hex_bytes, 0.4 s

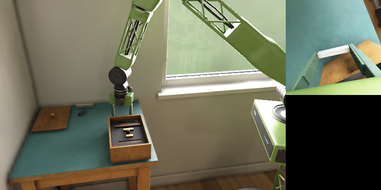R -106 641 1009, 0 100 0, 98 0 -20, 79. Base. Camera 681, 0 45 89, 100 0 0

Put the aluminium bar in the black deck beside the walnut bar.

7998404978008026AB563800800800
